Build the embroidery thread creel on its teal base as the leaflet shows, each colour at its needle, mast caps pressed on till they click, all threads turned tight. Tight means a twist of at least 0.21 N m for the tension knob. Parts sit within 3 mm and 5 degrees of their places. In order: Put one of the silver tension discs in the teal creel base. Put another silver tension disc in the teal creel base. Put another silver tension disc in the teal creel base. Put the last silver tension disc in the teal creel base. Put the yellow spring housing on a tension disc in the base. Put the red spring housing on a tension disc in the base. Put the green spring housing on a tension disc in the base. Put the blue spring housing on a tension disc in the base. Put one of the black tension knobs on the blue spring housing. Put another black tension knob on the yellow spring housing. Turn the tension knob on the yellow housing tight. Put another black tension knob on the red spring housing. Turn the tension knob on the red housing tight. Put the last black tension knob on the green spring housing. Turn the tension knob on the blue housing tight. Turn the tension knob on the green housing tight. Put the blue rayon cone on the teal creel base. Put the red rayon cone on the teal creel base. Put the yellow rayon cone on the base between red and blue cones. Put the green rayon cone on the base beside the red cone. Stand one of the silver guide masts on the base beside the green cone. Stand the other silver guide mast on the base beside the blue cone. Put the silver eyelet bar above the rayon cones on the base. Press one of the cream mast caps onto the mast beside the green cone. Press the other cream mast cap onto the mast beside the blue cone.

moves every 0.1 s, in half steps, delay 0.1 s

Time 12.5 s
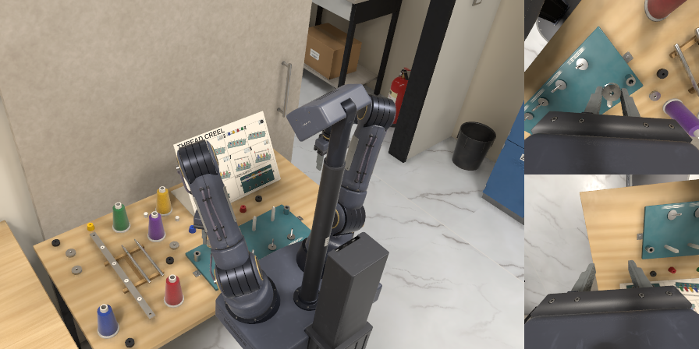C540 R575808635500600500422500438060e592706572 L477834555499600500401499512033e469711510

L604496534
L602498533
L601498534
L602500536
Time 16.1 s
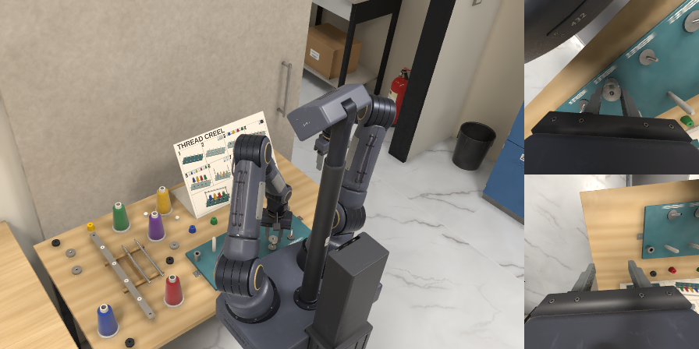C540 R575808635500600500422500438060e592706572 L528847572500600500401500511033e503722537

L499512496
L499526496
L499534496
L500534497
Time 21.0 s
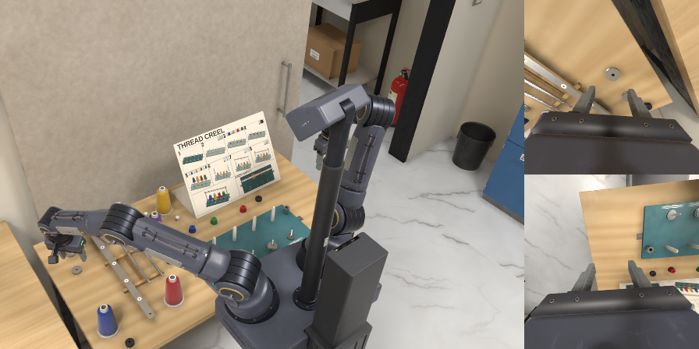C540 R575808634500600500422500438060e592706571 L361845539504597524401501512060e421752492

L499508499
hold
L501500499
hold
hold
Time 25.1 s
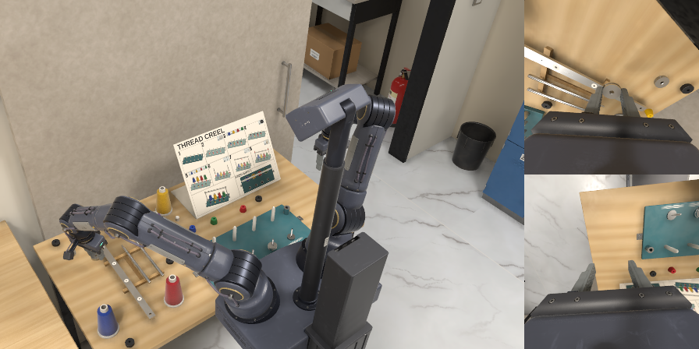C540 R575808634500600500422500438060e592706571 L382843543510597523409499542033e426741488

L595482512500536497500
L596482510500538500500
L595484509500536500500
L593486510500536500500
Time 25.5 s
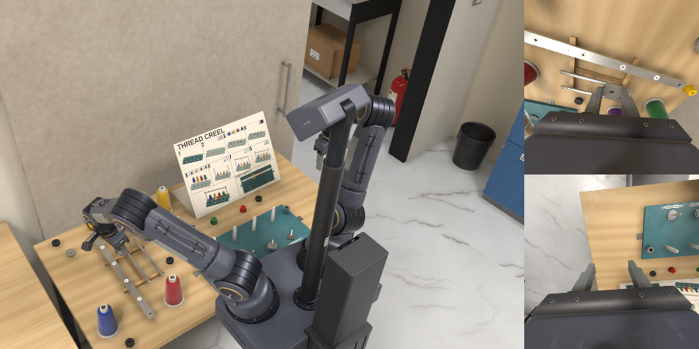C540 R575808634500600500422500438060e592706572 L402839545516597519424500565033e432733487

L595488512499536499500
L596486510499538499500
L595488509500538500500
L596490510501536499500
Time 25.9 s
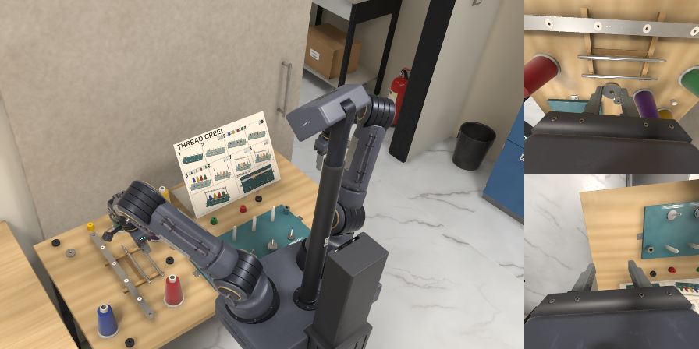C540 R575808634500600500422500438060e592706572 L422837548520597514445500583033e436727488

L595490512501536499500
L593490511500536500500
L593492510500536500500
L593494510499536499500
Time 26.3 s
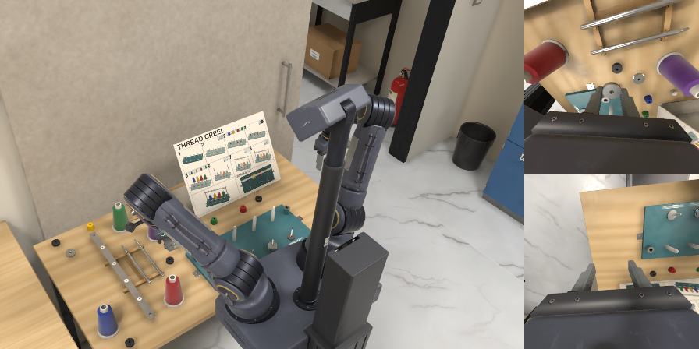C540 R575808634500600500422500438060e592706572 L442835550523597508469500595033e440724490

L595494509499536499500
L592494509500536500500
L592494509501536499500
L593494511501536499500
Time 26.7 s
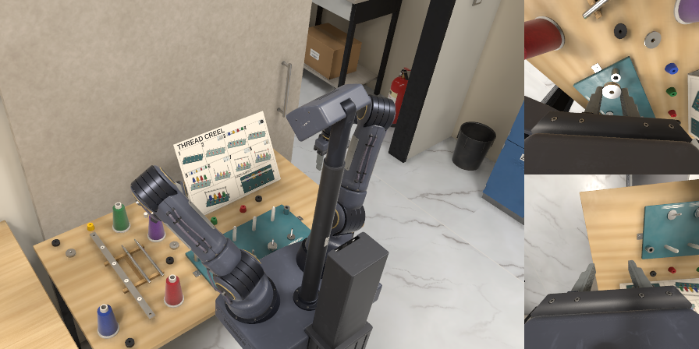C540 R575808634500600500422500438060e592706572 L462834553525597501496500600033e443722496

L592496509500536500500
L595498509500536500500
L595498509500536500500
L591500511500536500500
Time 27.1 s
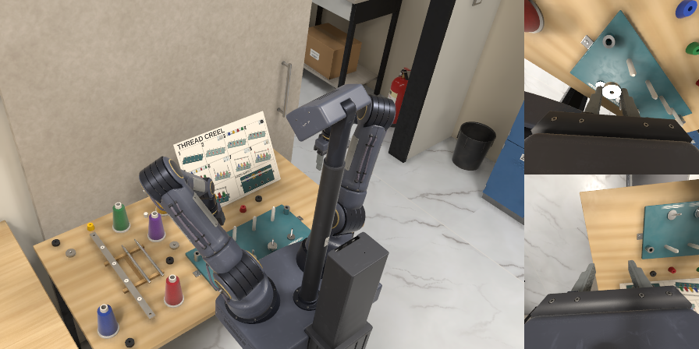C540 R575808635500600500422500438060e592706572 L485833555524597493526500597033e448722509

L589502509501536499500
L588506508501534499500
L581510509500532500500
L557516505500524500500
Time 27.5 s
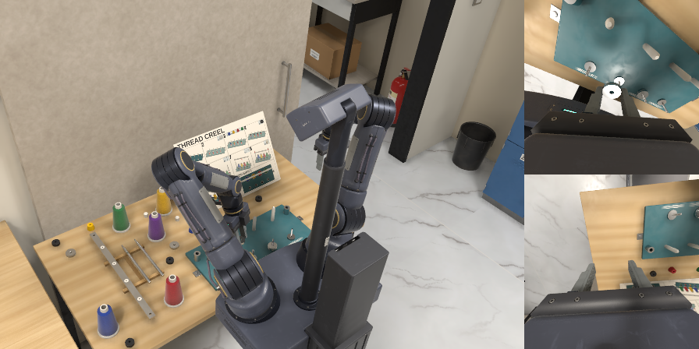C540 R575808635500600500422500438060e592706572 L502834557522597488548500588033e453724519

L530520501500512500500
L511520500501506499500
L507516499
L503510497500502500500
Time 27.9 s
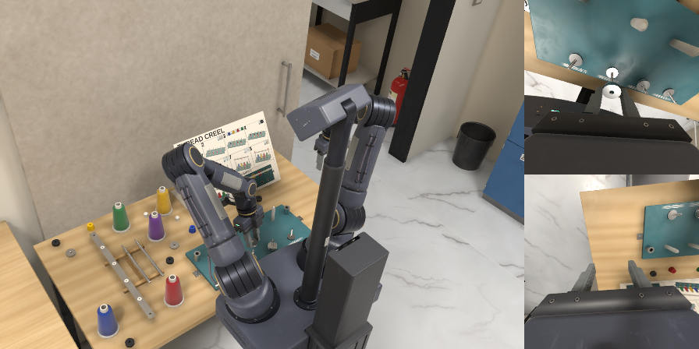C540 R575808635500600500422500438060e592706572 L510838559520597485558500581033e457728528

L503504497
hold
hold
hold
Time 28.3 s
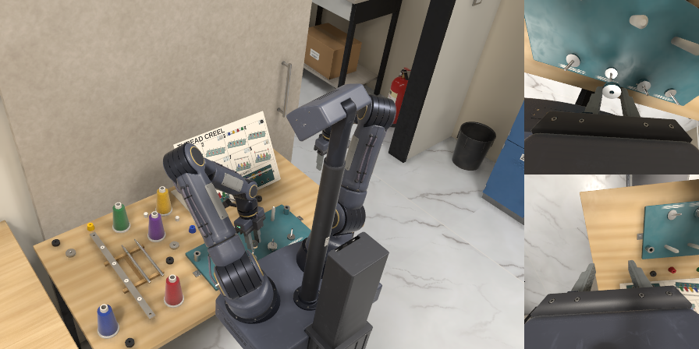C540 R575808635500600500422500438060e592706572 L511840559520597485559500581033e457729529

hold
hold
L499500496
hold
L497500497
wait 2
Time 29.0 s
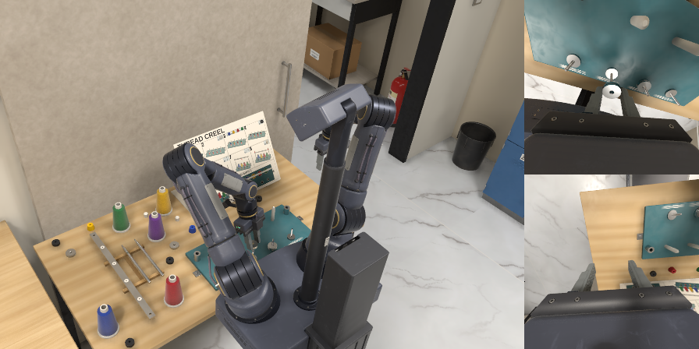C540 R575808635500600500422500438060e592706572 L511840558520597485559500581033e457729529

L500510494501500499500
L500522492
L501528493
L500526497
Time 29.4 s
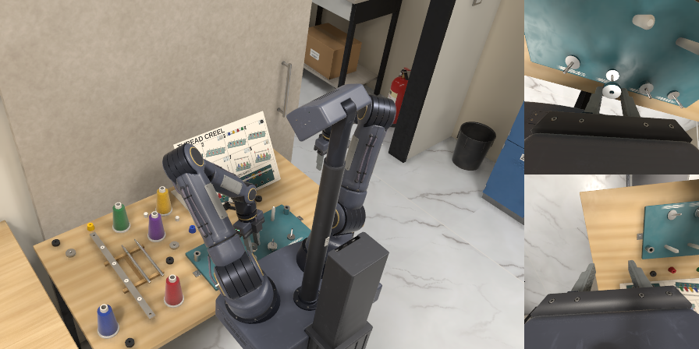C540 R575808635500600500422500438060e592706572 L511843558521597485559500581033e457730530

L500516497
hold
hold
hold
L496512499
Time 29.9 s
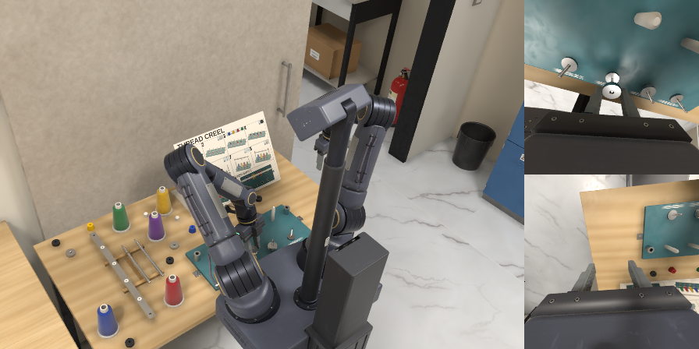C540 R575808635500600500422500438060e592706572 L511846558521597485559499581033e457732533

L496526499
L496534499
L496534499
L496526499
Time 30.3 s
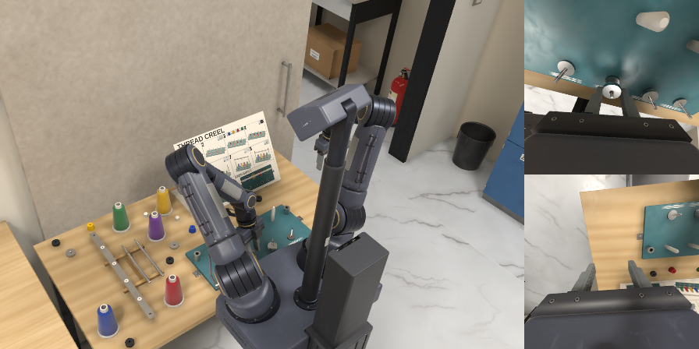C540 R575808635500600500422500438060e592706572 L511851558521597485559499581033e458735535

L496516499501500501518
hold
L497502497
hold
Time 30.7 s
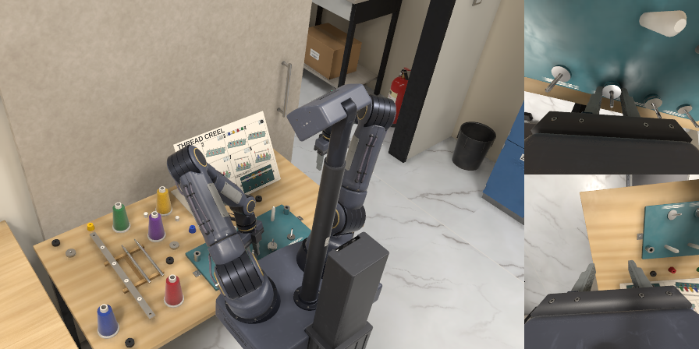C540 R575808635500600500422500438060e592706572 L511855558521597486559499581033e458737538

hold
L499498499
hold
hold
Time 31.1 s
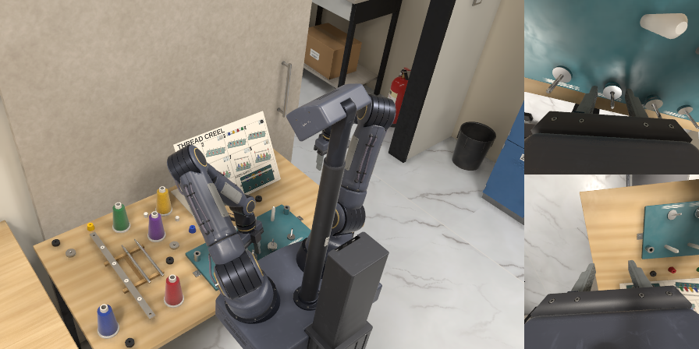C540 R575808635500600500422500438060e592706572 L511855558521597486559499581051e458737538

L501476499
L501448496
L508426486
L520418472
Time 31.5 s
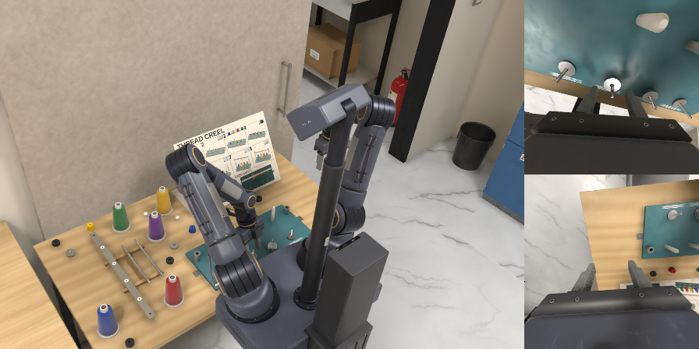C540 R575808635500600499422500438060e592706572 L511848557520597486559499581051e458734535

L538432450
L550462435
L543498444
L524520467
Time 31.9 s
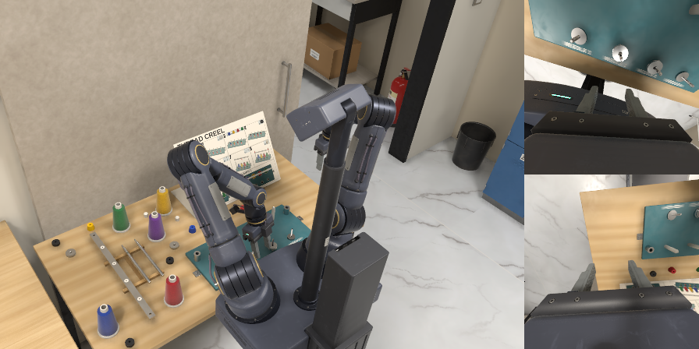C540 R575808634500600499422500438060e592706572 L519836547520597486559499581051e461723526

L508518486
hold
hold
hold
L500500497 B500504500
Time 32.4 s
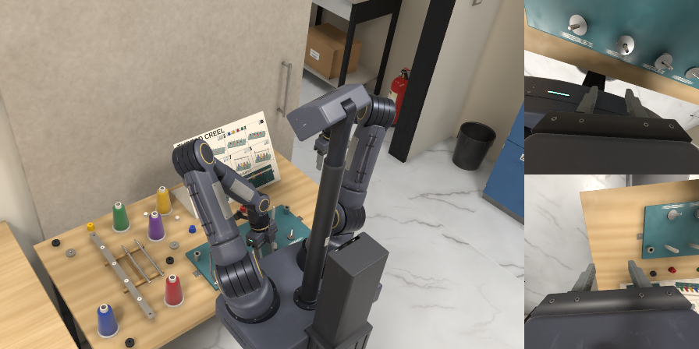C540 R575808635500600500422500438060e592706572 L521839544520597486559499581051e464723528

B501515500
B501530500
B501544500
B501554500
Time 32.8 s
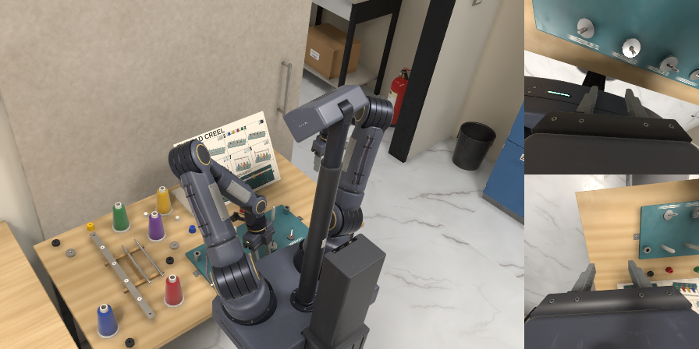C540 R571809632500600499422499438060e587706568 L517839541520597486559500581051e459723524

B501557500
B501554501
B501546501
B501534500
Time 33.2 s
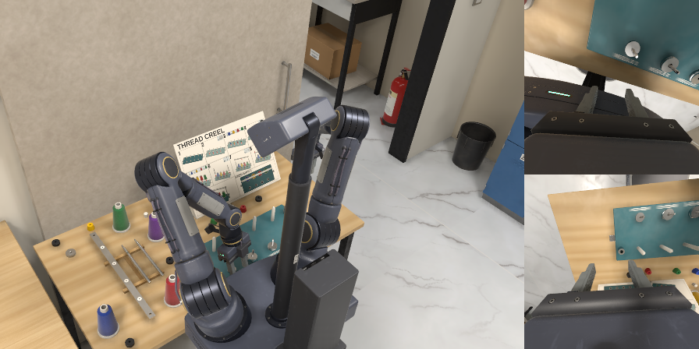C540 R551808617500600500422500438060e569706554 L497839526521597486559499581051e440723510

B501518500
hold
hold
hold
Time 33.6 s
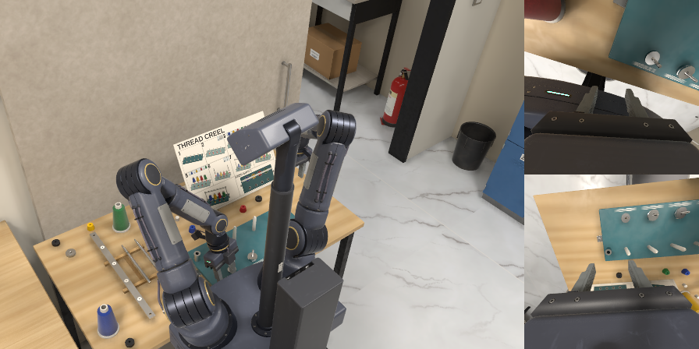C540 R544808611500600500422500438060e561706548 L490839521521597486559499581051e433723505

hold
L499494496
L500472497
L496450499500498500509
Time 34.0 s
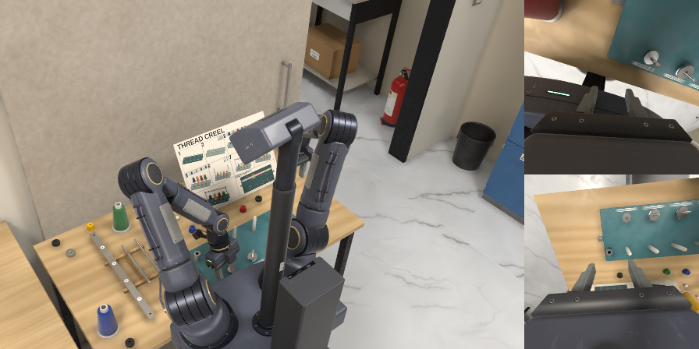C540 R544808612500600500422500438060e561706549 L490839521520597486559499581051e433723504

L469440506500486500500
R500498497 L439446513500472500500
L411464522500462500500
L400484525500458500500
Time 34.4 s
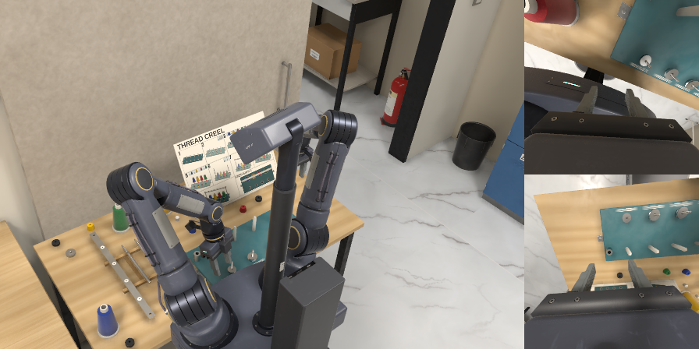C540 R544808612500600499422500438060e561706549 L484827523522597488550499587059e428718491

L391496528500454500500
L390500529500454500500
L391502528500456500500
L393502526499456501500
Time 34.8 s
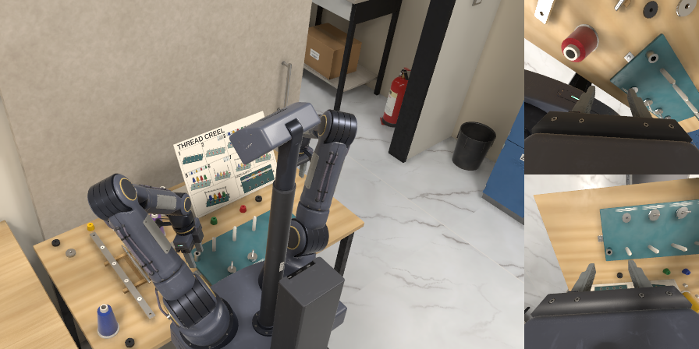C540 R544808612500600499422500438060e561706549 L461826529525597496520499598060e421717479

L390504526499454501500
L388504528501454501500
L391506528501454501500
L390506529501454501500
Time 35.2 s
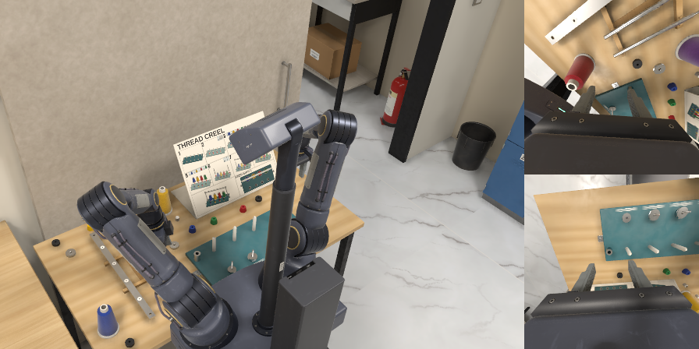C540 R544808612500600500422500438060e561706549 L438826535525597504486500599060e416719473

L391508528500456500500
L393510526499456501500
L393510526499456501500
L390512529501454501500
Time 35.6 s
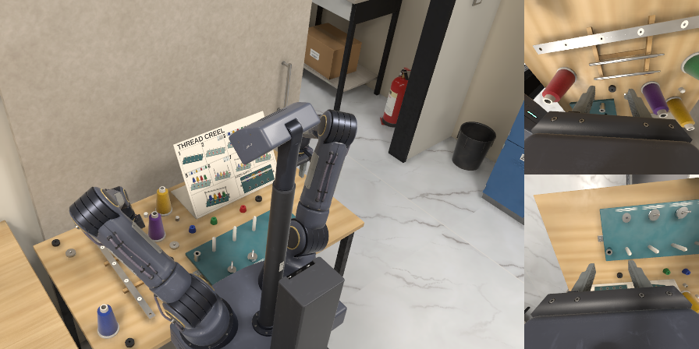C540 R544808612500600500422500438060e561706549 L415828542522597511454500589060e411724474

L390514529501454501500
L390514526501454501500
L391514528500454500500
L390518526500454500500
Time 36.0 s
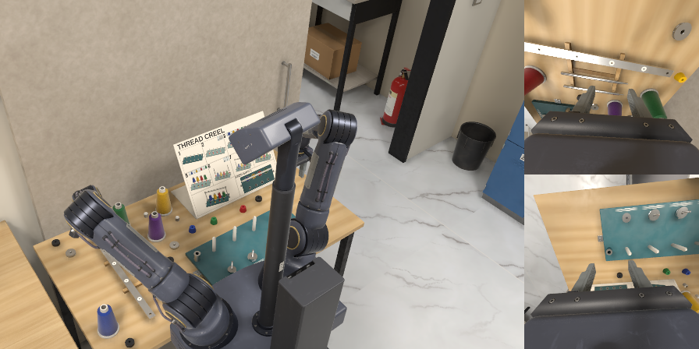C540 R544808611500600500422500438060e561706548 L391831548517597518427500569060e406730477

L391522528501454501500
L396526526500456503500
L398534523500456503500
L404542523500456500500
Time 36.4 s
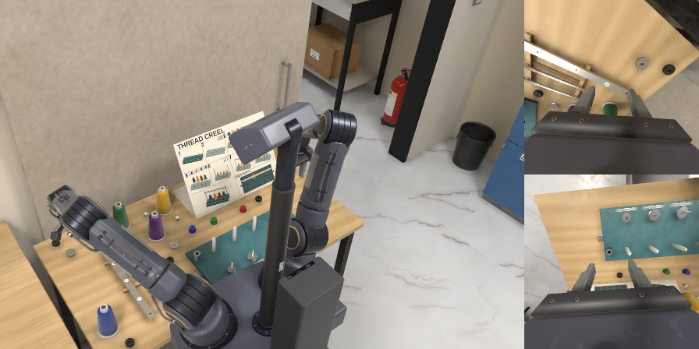C540 R544808611500600500422500438060e562706548 L367836554510597522409500541060e400741484

L432540517501466501500
L463534509501476501500
L482524504501486501500
L490516501500492500500
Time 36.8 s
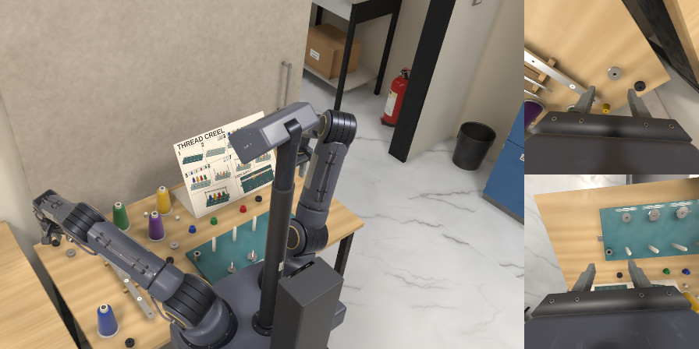C540 R544808612500600500422500438060e562706548 L352845558504597524401500516060e397753491

L494508500
L499504499500498500500
hold
hold
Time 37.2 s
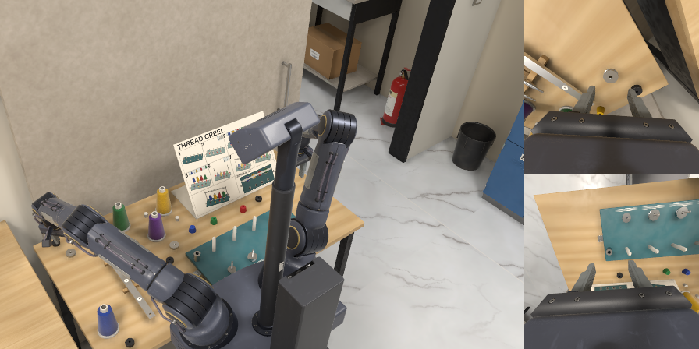C540 R544808611500600500422500438060e562706548 L350847558504597524401501512060e396756492

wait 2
L503498500
hold
L503496500
hold
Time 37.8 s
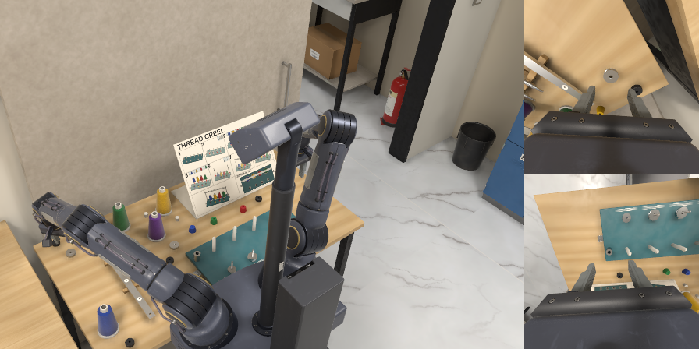C540 R544808611500600500422500438060e562706548 L350847558503597524401500512060e396756492

hold
L503500497
L503508497
L506524497500498503500
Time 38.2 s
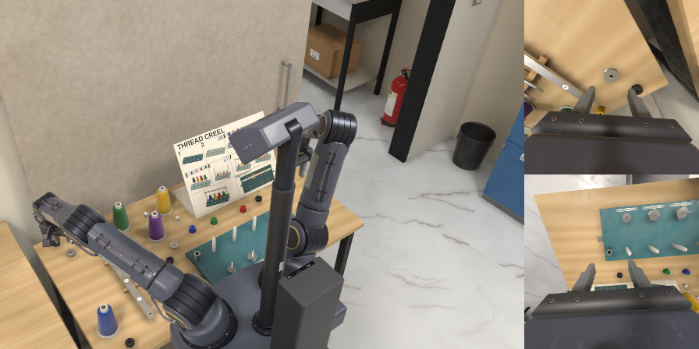C540 R544808611500600500422500438060e562706548 L351847558503597525401500512060e396755492

L506536497
L506540497
L503540497
L501538499
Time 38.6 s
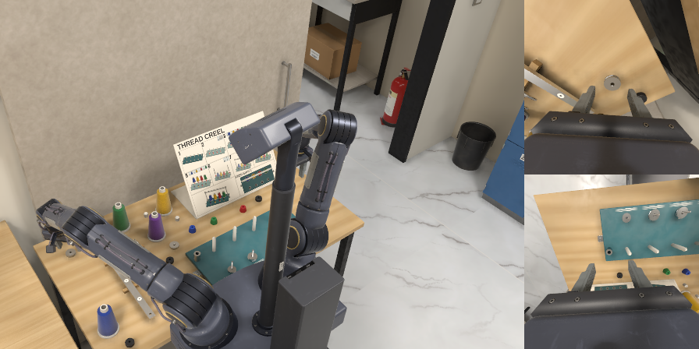C540 R544808611500600500422500438060e562706548 L352855558502597524401499511060e396758493

L501526499
hold
hold
hold
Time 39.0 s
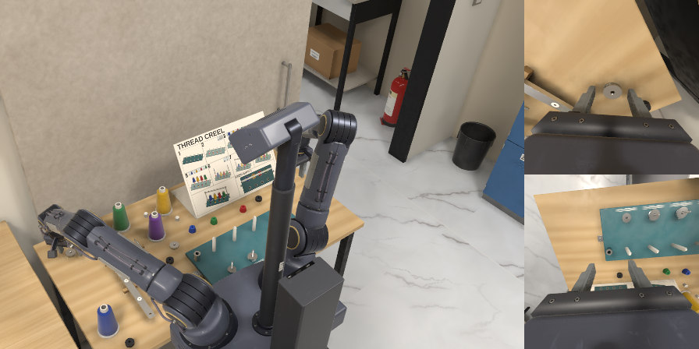C540 R544808611500600500422500438060e562706548 L352860558502597524401499511060e395762494

L500498500500500500460
hold
L501498499
hold
hold
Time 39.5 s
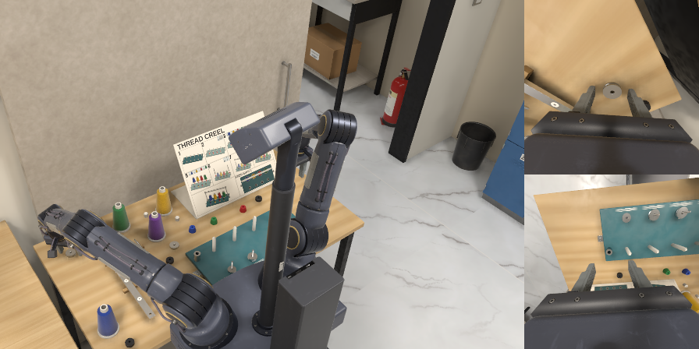C540 R544808611500600500422500438060e562706548 L351860558502597524401499511056e395762494

hold
hold
hold
L501486499
L504462499500504500500
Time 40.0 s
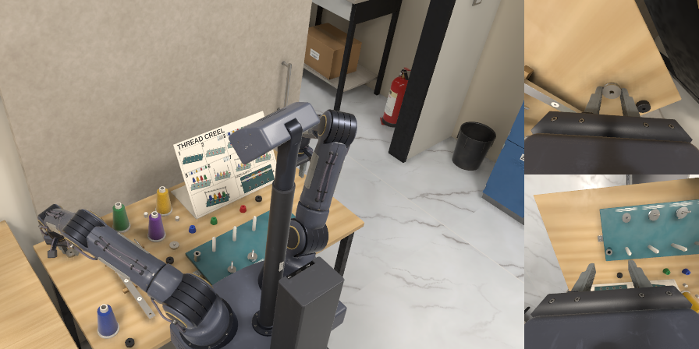C540 R544808611500600500422500438060e562706548 L351860558502597524401499511033e395762494

L523442497500512500500
L551434494501524499500
L575440492501534499500
L590454491500538500500
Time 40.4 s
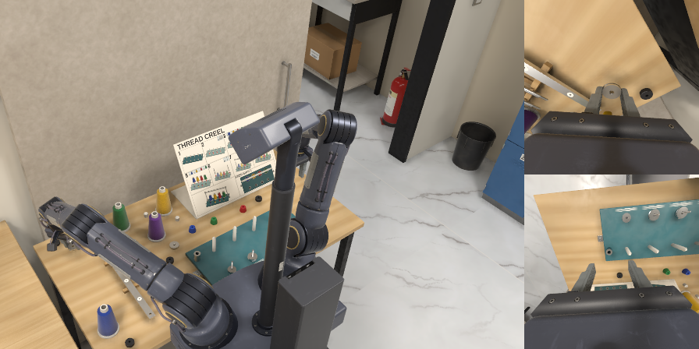C540 R544808611500600500422500438060e562706548 L357850558504597524402499520033e397753491

L599466491499536499500
L602472491499536499500
L600476489500538500500
L603480489500538500500
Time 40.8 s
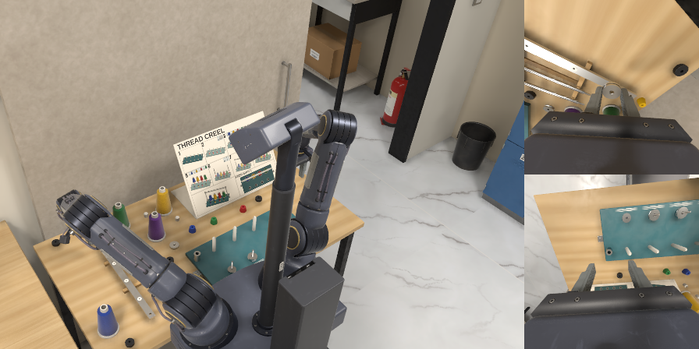C540 R544808611500600500422500438060e562706548 L376842556511597522411500545033e402740486

L602482491499536499500
L603484489499536499500
L603486489501536499500
L603486489501536499500
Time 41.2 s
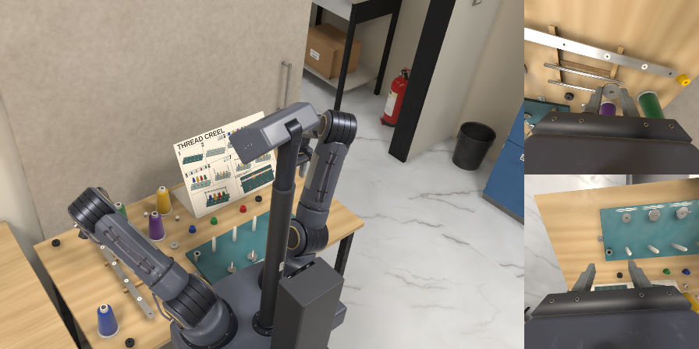C540 R544808612500600500422500438060e561706549 L401838554517597518429500571033e408731484

L605488488499538499500
L603488489499538499500
L600490489500536500500
L602490488500536500500
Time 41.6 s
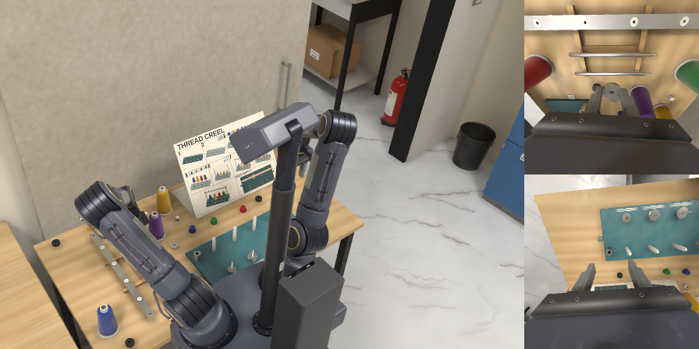C540 R544808612500600500422500438060e561706549 L421836552521597513449500586033e411728485

L605492488500536500500
L605492488499536499500
L603494487499536499500
L599494488501536499500
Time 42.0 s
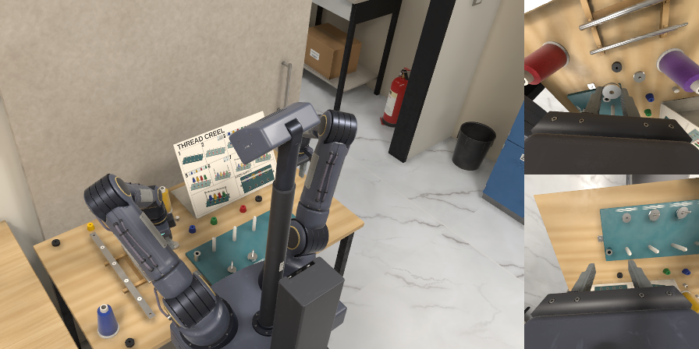C540 R544808612500600500422500438060e561706549 L443834550524597506473500596033e416725489

L600494489501536499500
L602496488500536500500
L602498488500536500500
L600500487500536500500
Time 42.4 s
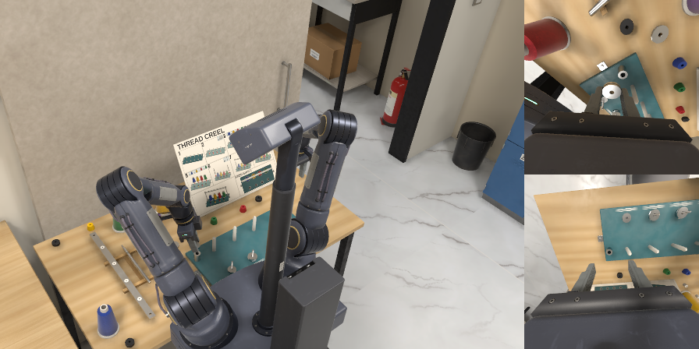C540 R544808612500600500422500438060e561706549 L465833548525597500500500600033e423724496

L599504488500536500500
L596508488499536499500
L576512491499528499500
L548518494501518499500
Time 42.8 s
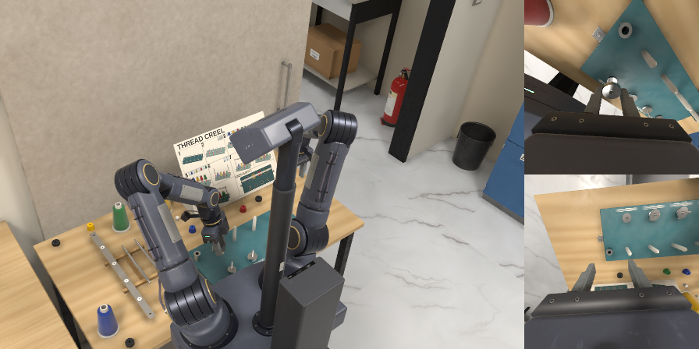C540 R544808612500600500422500438060e561706549 L486834546524597493527501596033e431726507

L521520496501508499500
L510518496501504499500
L506512497500504500500
L503508497
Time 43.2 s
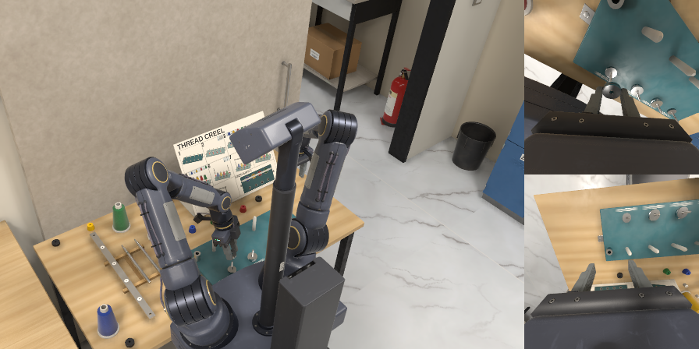C540 R544808612500600500422500438060e561706549 L493838545524597491536500593033e435729512

L503504497
hold
hold
hold
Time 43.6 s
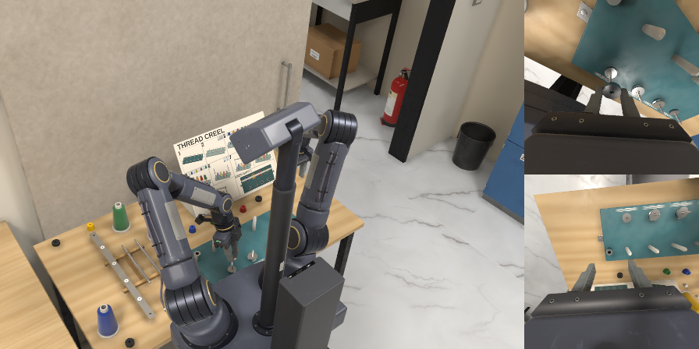C540 R544808612500600500422500438060e561706549 L494840545523597490537501593033e436730514

hold
hold
L497500497
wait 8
L499508493503500500500
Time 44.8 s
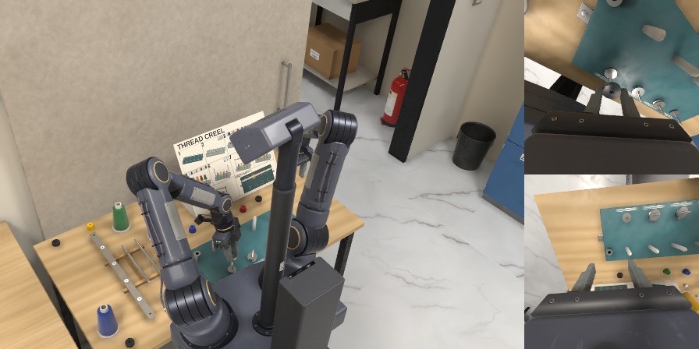C540 R544808612500600500422500438060e561706549 L493840545523597490537501593033e436730514

L500520489
L500526492
L500528497
L500518497
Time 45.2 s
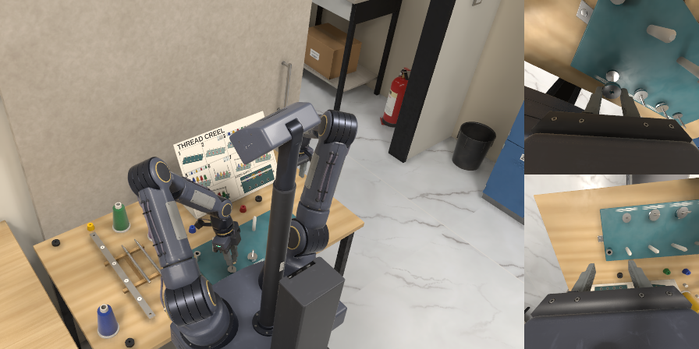C540 R544808612500600500422500438060e561706549 L493844544523597491537500593033e436731515

hold
hold
L499498499
L499500499
L499512499
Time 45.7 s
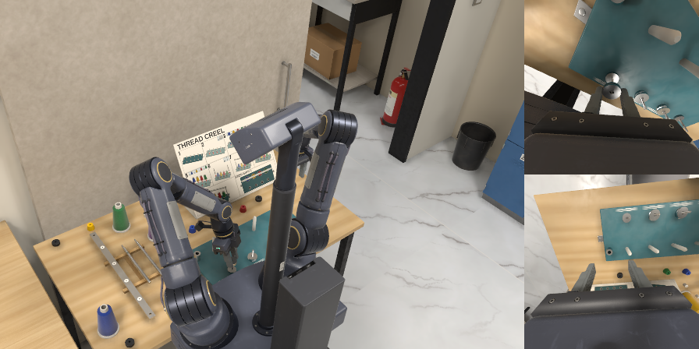C540 R545808612500600500422500438060e561706549 L493846544523597491537500593033e437732516

L500526497
L499534499
L499532499
L500524497
